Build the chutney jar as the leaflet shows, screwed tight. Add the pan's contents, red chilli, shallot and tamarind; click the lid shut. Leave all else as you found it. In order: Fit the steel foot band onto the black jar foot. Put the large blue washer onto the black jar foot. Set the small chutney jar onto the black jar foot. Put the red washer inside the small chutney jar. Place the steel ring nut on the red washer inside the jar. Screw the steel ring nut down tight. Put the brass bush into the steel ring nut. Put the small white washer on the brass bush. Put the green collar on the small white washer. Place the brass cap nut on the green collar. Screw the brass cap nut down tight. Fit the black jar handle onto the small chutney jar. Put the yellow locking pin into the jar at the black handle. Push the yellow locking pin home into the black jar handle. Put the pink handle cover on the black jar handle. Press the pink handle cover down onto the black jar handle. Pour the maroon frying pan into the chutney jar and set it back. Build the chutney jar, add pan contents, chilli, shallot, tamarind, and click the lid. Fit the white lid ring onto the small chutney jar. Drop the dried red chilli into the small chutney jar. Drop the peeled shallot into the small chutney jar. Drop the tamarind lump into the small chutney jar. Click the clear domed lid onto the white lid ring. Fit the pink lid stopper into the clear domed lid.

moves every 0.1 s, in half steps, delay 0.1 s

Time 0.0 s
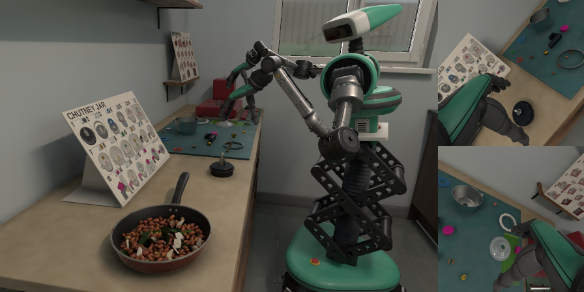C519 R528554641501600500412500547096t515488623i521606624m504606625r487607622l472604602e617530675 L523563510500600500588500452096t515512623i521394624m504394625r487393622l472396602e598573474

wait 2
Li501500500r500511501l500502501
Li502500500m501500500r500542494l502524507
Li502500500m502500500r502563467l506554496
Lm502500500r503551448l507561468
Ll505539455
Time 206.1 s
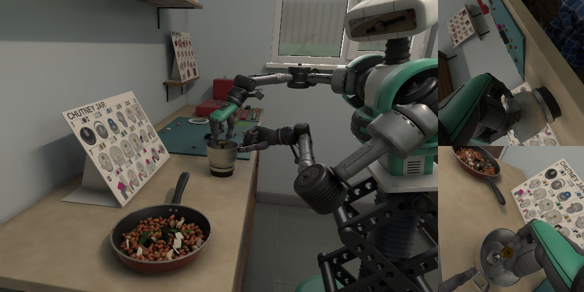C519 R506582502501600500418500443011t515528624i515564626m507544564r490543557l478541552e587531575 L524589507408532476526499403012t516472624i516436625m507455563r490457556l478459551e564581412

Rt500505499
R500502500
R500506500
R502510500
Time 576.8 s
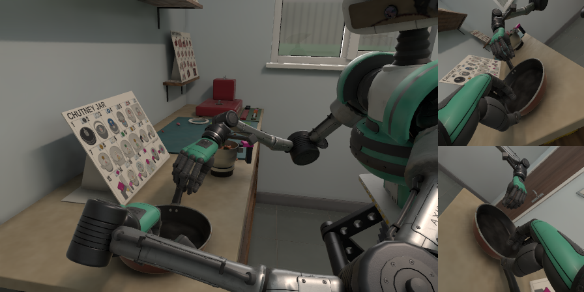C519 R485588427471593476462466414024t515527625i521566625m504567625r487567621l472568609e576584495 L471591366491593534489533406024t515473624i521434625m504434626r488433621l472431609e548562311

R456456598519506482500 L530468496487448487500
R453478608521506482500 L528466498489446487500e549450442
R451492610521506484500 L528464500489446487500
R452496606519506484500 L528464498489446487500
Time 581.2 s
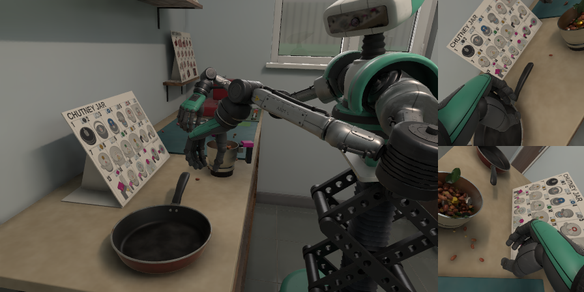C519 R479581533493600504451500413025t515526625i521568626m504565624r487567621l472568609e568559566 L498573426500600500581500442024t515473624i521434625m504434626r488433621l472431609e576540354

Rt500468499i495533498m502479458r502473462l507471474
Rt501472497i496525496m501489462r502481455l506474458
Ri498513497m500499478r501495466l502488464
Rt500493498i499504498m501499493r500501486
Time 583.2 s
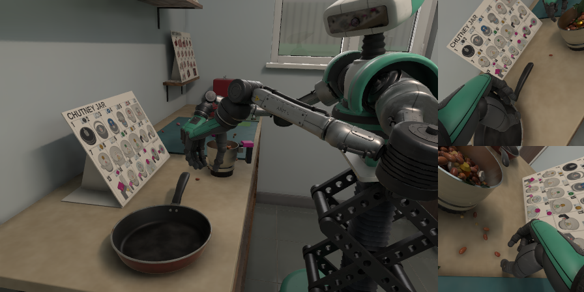C519 R479603533493600504450500413015t515525625i516567626m506543575r490540566l478539560e573568565 L498573426500600500581500442024t515473624i521434625m504434626r488433621l472431609e576540354

Rt500502500i500497500m501500500r500499500
Rt500507498i500494498m500500499r500500499
Rt501517495i502485495m500500498r500501498l501500498
Rt500499500i500501500m500500501r500500501l501500500
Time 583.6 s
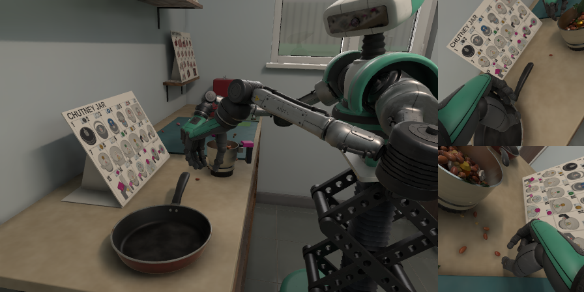C519 R479603534493600504450500413006t515531623i516561624m506543574r490540565l478539559e573568565 L498573426500600500581500442024t515473624i521434625m504434626r488433621l472431609e576540354

Rt500504499i500497499m500500499r500500499l501500499
Rt499490503i498512503m500500502r500500502l500500501
Rr500500501l500500501
Rm500500501
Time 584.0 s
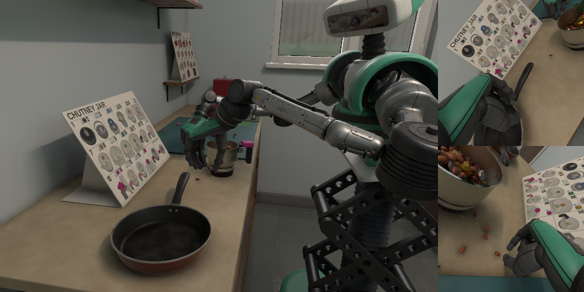C519 R479603534493600504450500413004t515533623i516560624m506543574r490540565l479539559e573568565 L498573426500600500581500442024t515473624i521434625m504434626r488433621l472431609e576540354

hold
R502500500500498500500
R506504500
R508506499500496500500
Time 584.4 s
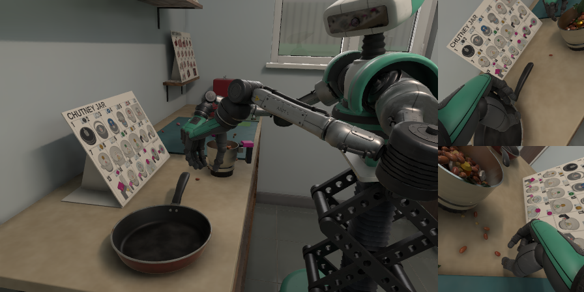C519 R479603534493600504451500413010t515528624i515564625m506543574r490540566l479539560e573568565 L498573426500600500581500442024t515473624i521434625m504434626r488433621l472431609e576540354

R508508499500496500500
R508508499
R506510500500498500500
R504510500
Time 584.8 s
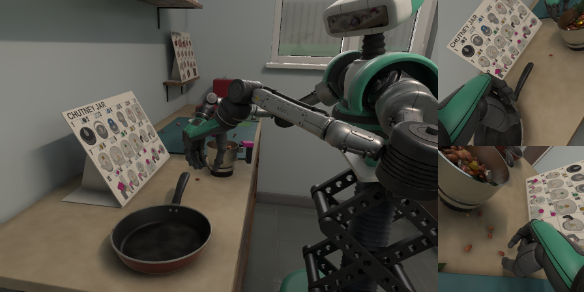C519 R481605534493600504452500412010t515528624i515564625m506543574r490540566l479539560e574569565 L498573426500600500581500442024t515473624i521434625m504434626r488433621l472431609e576540354

R502510500
R502510500
R500510500
R500510500
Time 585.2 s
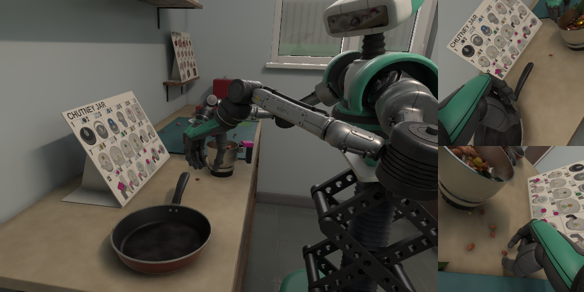C519 R481608534493600504453500412010t515528624i515564625m506543574r490540566l479539560e575570565 L498573426500600500581500442024t515473624i521434625m504434626r488433621l472431609e576540354

R500506500500498500500
R500504500
R500502500500500500500
R500504500
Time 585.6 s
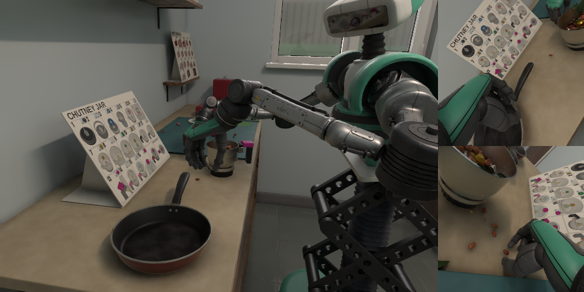C519 R481609534493600504454500411010t515528624i515564625m506543574r490540566l479539560e575570565 L498573426500600500581500442024t515473624i521434625m504434626r488433621l472431609e576540354

R500504500
R500504500
R502504500
R500500500
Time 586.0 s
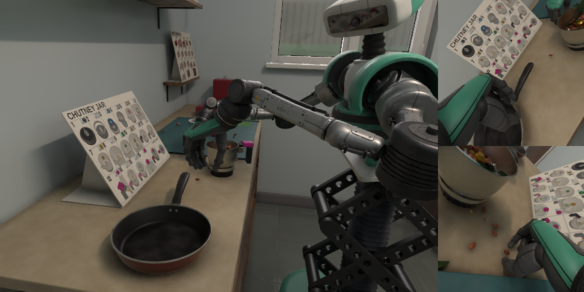C519 R481610533493600504453500412010t515528624i515564625m506543574r490540566l479539560e575570565 L498573426500600500581500442024t515473624i521434625m504434626r488433621l472431609e576540354

R500500502
Rt501501500
hold
hold
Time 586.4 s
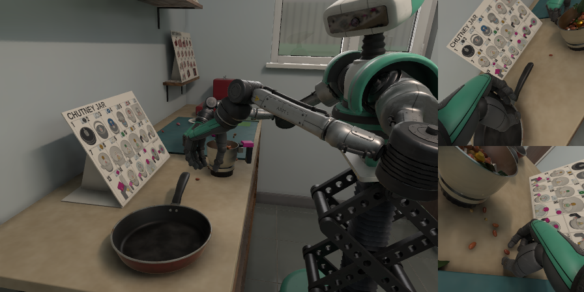C519 R481610534493600504453500412010t515529624i515565625m506543574r490540566l479539560e575570565 L498573426500600500581500442024t515473624i521434625m504434626r488433621l472431609e576540354

hold
hold
hold
hold
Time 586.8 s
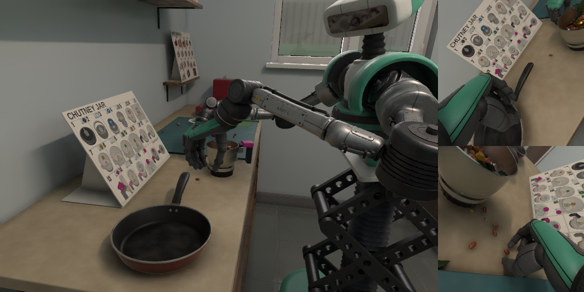C519 R481610534493600504453500412010t515529624i515565625m506543574r490540566l479539560e575570565 L498573426500600500581500442024t515473624i521434625m504434626r488433621l472431609e576540354

hold
Rt500500501
hold
Rt500499500
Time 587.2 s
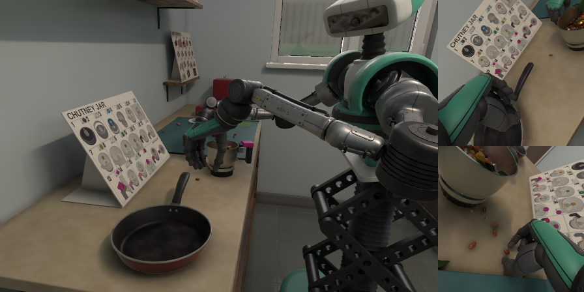C519 R481610534493600504453500412009t515529625i515565625m506543574r490540566l479539560e575570565 L498573426500600500581500442024t515473624i521434625m504434626r488433621l472431609e576540354

R500500500
Rt500503500
R502500500t500505500i500497501
hold
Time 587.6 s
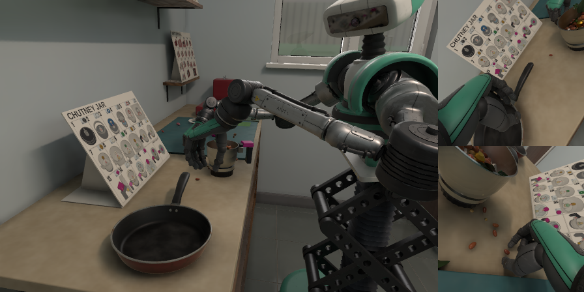C519 R481609534493600504453500412009t515530625i515565625m506543574r490540566l479539560e575570565 L498573426500600500581500442024t515473624i521434625m504434626r488433621l472431609e576540354

R502500498t500504499i500496500
Rt500504499i500496499
Rt500507498i501493498m500500497r500500498l500500498
Rr500500497
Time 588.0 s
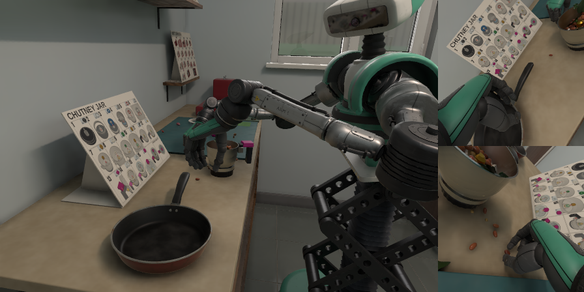C519 R482610533493600504453500412001t515535624i515561625m506543574r490540566l479539560e575570565 L498573426500600500581500442024t515473624i521434625m504434626r488433621l472431609e576540354

Rm500500497r500500497l501500497
Rm500500497r500500497
Rt500495501i499503501m500500503r500500502l500500502
Rt501497501i500501501m500500503
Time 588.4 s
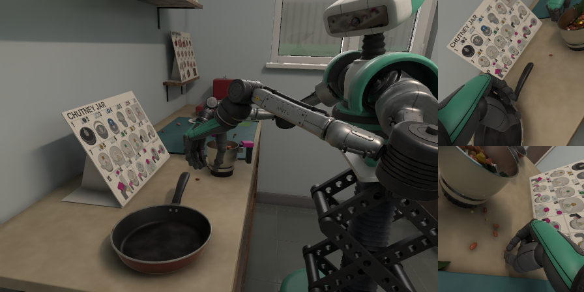C519 R482610533493600504453500412000t515540623i516556624m506544570r490540563l479539557e575570565 L498573426500600500581500442024t515473624i521434625m504434626r488433621l472431609e576540354

Rt500501500i500498500m500500501r500501500l500500501
Rt500504499m500500497r500500497l501500497
Rt500498501i500502501m500500501r500500501l500500501
Rl500500502
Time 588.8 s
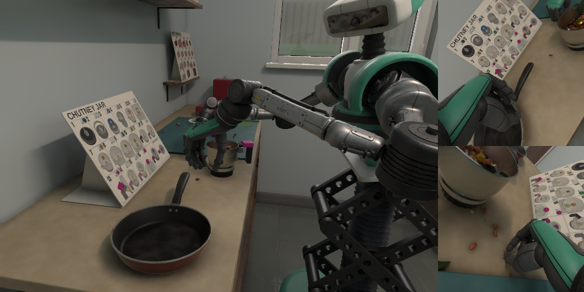C519 R482610533493600504453500412000t515539623i516556625m506543571r490540563l479539557e575570565 L498573426500600500581500442024t515473624i521434625m504434626r488433621l472431609e576540354

Rt500496501r500500502l500500502
Rr500500501
Ri499502500
hold
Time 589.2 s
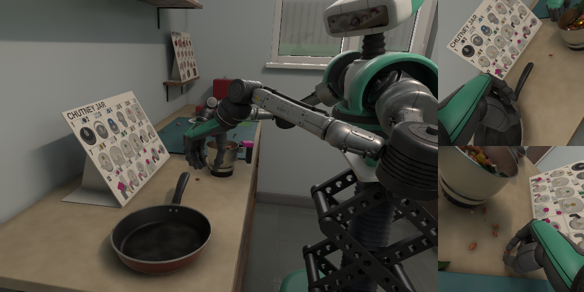C519 R482609533493600504453500412001t515535624i516558626m506543574r490540566l479539559e575570565 L498573426500600500581500442024t515473624i521434625m504434626r488433621l472431609e576540354

hold
hold
R500498500
R500496500
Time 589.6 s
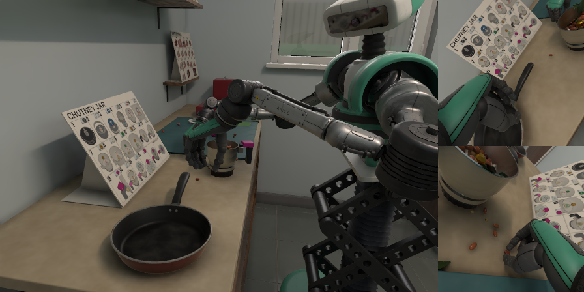C519 R482609533493600504453500412001t515535624i516559625m506543574r490540566l479539559e575570565 L498573426500600500581500442024t515473624i521434625m504434626r488433621l472431609e576540354

R500492500
R500490500i500499500
R500488500
R500486500
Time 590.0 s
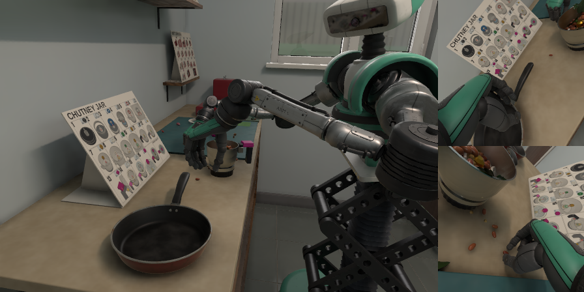C519 R482608533493600504453500412001t515535624i516559626m506543574r490540566l479539559e575570565 L498573426500600500581500442024t515473624i521434625m504434626r488433621l472431609e576540354

R502482500
R502482500
hold
R500496500
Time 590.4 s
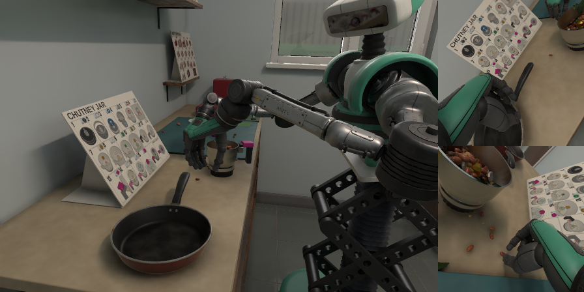C519 R482605533493600504453500412001t515535624i516558626m506543574r490540566l479539559e575569566 L498573426500600500581500442024t515473624i521434625m504434626r488433621l472431609e576540354

hold
hold
hold
hold
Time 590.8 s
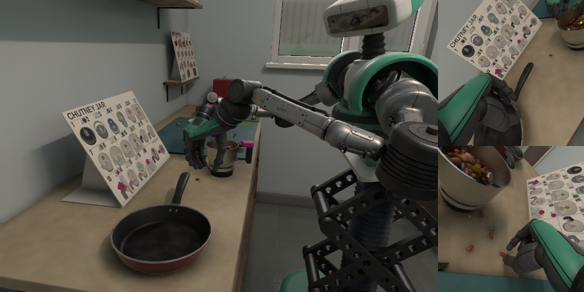C519 R482605533493600504453500412001t515535624i516558626m506543574r490540566l479539559e575569566 L498573426500600500581500442024t515473624i521434625m504434626r488433621l472431609e576540354

hold
hold
hold
hold
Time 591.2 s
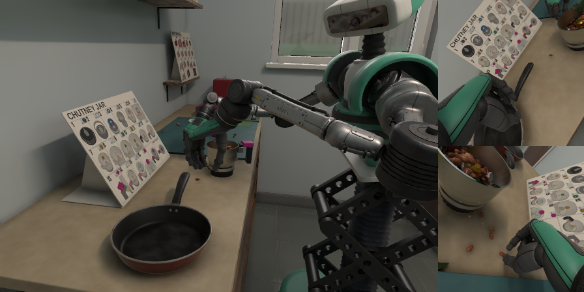C519 R482605533493600504453500412001t515535624i516558626m506543574r490540566l479539559e575569566 L498573426500600500581500442024t515473624i521434625m504434626r488433621l472431609e576540354

hold
hold
hold
hold
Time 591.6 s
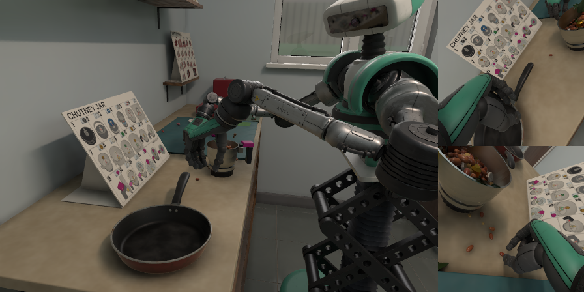C519 R482605533493600504453500412001t515535624i516558626m506543574r490540566l479539559e575569566 L498573426500600500581500442024t515473624i521434625m504434626r488433621l472431609e576540354

hold
Rt500498500i500503500
Rt500496500i500504500
hold
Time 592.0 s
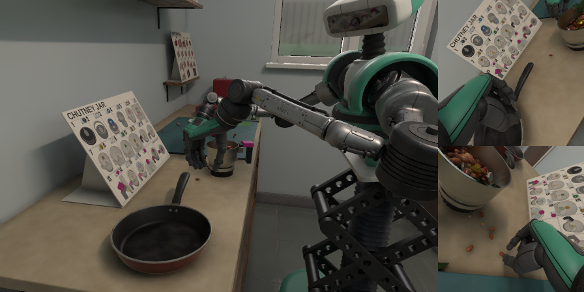C519 R482605533493600504453500412002t515534624i516559625m506543574r490540566l479539559e575569566 L498573426500600500581500442024t515473624i521434625m504434626r488433621l472431609e576540354

hold
hold
R498502502498492494500
R498506504493486489500
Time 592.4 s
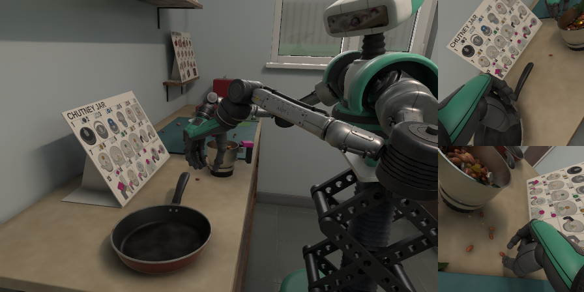C519 R482605533493600504454500411006t515531624i516562626m506543574r490540566l479539559e575569566 L498573426500600500581500442024t515473624i521434625m504434626r488433621l472431609e576540354

R498510502495490490500
R500514502
R500514500500498500500
R500514500
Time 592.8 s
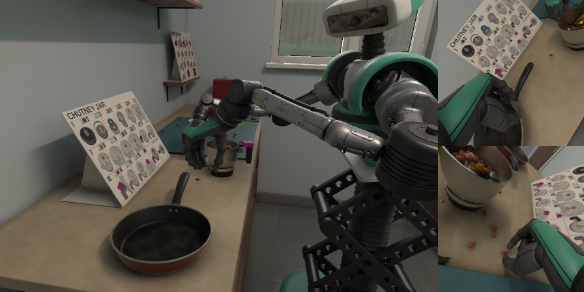C519 R482607534498600501459500409006t515531624i516562626m506543574r490540566l479539559e571567563 L498573426500600500581500442024t515473624i521434625m504434626r488433621l472431609e576540354

R500510500
R502508500
R502504500
R500502500
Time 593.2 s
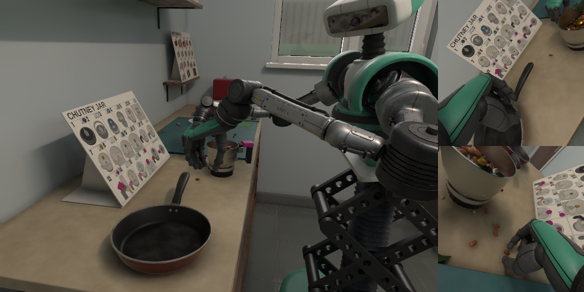C519 R482609534498600501460500408006t515531624i516562626m506543574r490540566l479539559e571567563 L498573426500600500581500442024t515473624i521434625m504434626r488433621l472431609e576540354

hold
Ri499501500
hold
hold
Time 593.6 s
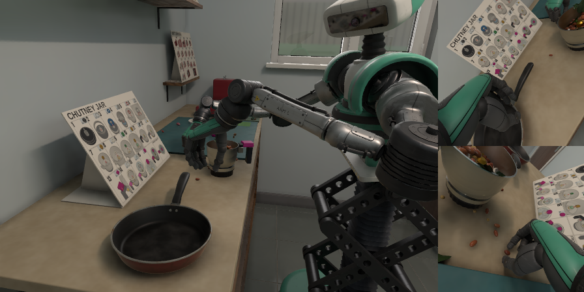C519 R482610534498600501460500408006t515531624i515562625m506543574r490540566l479539559e571567563 L498573426500600500581500442024t515473624i521434625m504434626r488433621l472431609e576540354

hold
hold
R500500502i500501500
hold
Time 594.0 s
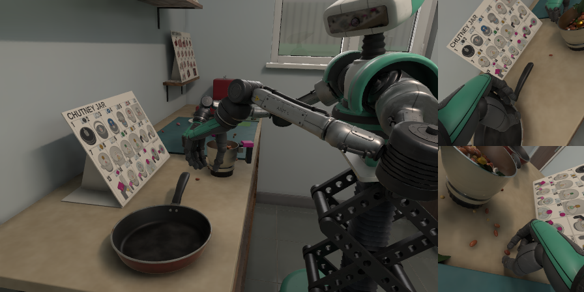C519 R482610534498600501460500408007t515531624i515562625m506543574r490540566l479539559e571567563 L498573426500600500581500442024t515473624i521434625m504434626r488433621l472431609e576540354

Ri500502500
R500500500
Ri499501500
hold
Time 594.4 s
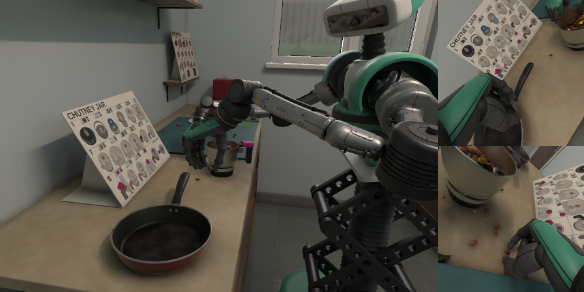C519 R481610534498600501460500408007t515531624i515563625m506544574r490540566l479539559e571567563 L498573426500600500581500442024t515473624i521434625m504434626r488433621l472431609e576540354

hold
hold
hold
hold
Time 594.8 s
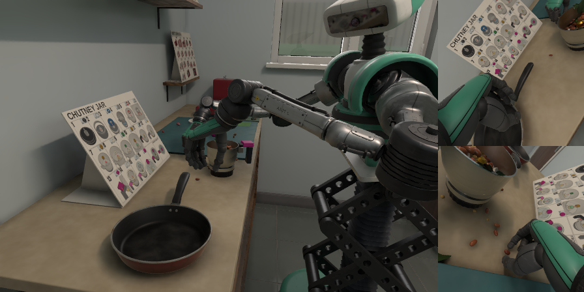C519 R481610534498600501460500408007t515531624i515563625m506544574r490540566l479539559e571567563 L498573426500600500581500442024t515473624i521434625m504434626r488433621l472431609e576540354

hold
hold
hold
Rt500501500i500499500
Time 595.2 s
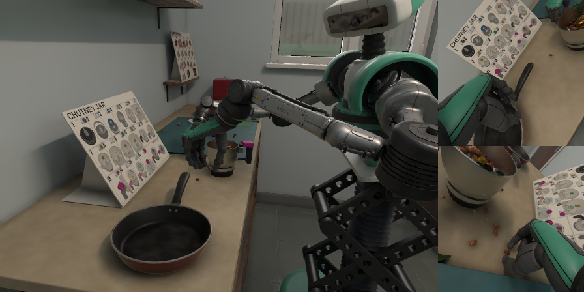C519 R481610534498600501460500408007t515531624i515563625m506544574r490540566l479539559e571567563 L498573426500600500581500442024t515473624i521434625m504434626r488433621l472431609e576540354

Rt500504500i500496500
hold
Rt500504500i501495500
Rt500501499i500497499
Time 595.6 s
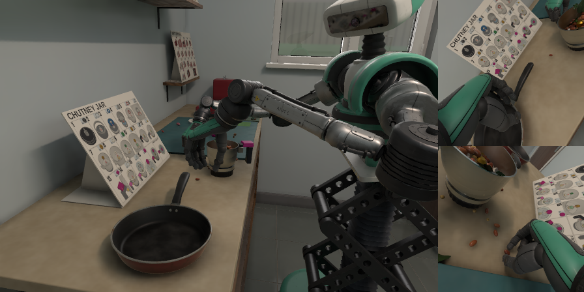C519 R481610534498600501460500408002t515534624i516560625m506543574r490540566l479539559e571567563 L498573426500600500581500442024t515473624i521434625m504434626r488433621l472431609e576540354

Rt500506498i501493498m500500498r500500499l500500499
Rt501511497i502489496m500500497r500500497l501500497
R500500500t501512496i502488496m500500497
Rt499495502i499504502m500500502r500500501l500500501
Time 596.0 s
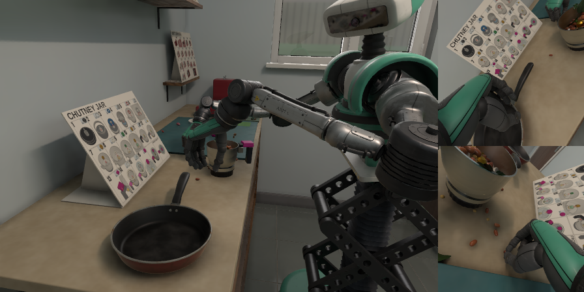C519 R481610534498600501460500408000t516541622i517552623m507544572r490540564l479539557e571567563 L498573426500600500581500442024t515473624i521434625m504434626r488433621l472431609e576540354

Rt500496502i499504502
Rt500502499i500498499m500500501r500501501l500500501
Rt500499501i500502501m500500501r500500501l500500501
Rt500498501
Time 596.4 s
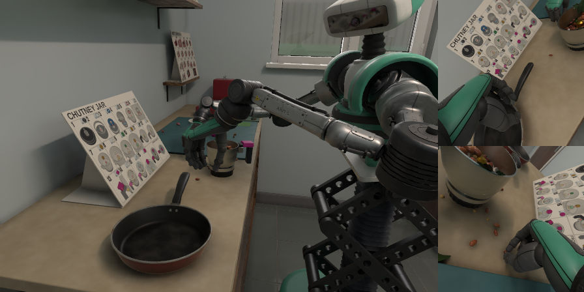C519 R481610534498600501460500408000t515540623i517553624m507543573r490540565l479539559e571567563 L498573426500600500581500442024t515473624i521434625m504434626r488433621l472431609e576540354

Ri499505502
Rt500498501
hold
hold
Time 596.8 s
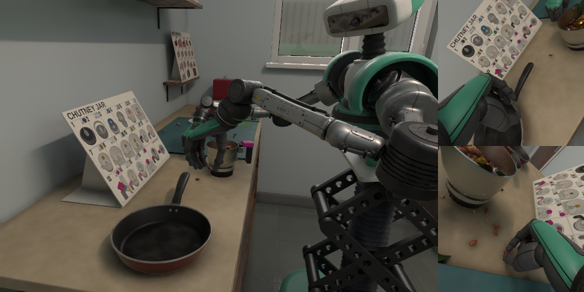C519 R481610534498600501460500408000t515536625i516557626m507543574r490540566l478539559e571567563 L498573426500600500581500442024t515473624i521434625m504434626r488433621l472431609e576540354

hold
Ri500502500
Rt500500499
hold
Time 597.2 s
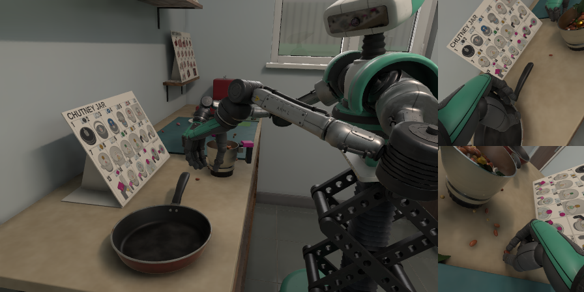C519 R481610534498600501460500408000t515536625i516557626m507543574r490540566l478539559e571567563 L498573426500600500581500442024t515473624i521434625m504434626r488433621l472431609e576540354

hold
hold
hold
hold
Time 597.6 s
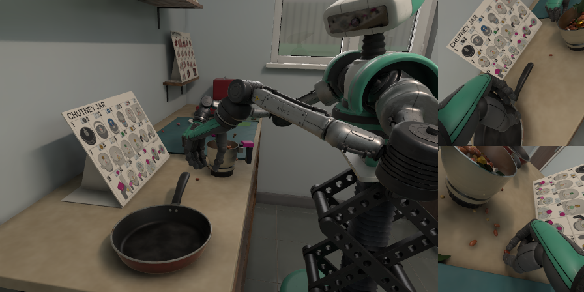C519 R481610534498600501460500408000t515536624i516558625m507543574r490540566l478539559e571567563 L498573426500600500581500442024t515473624i521434625m504434626r488433621l472431609e576540354

hold
Ri499501500
hold
hold
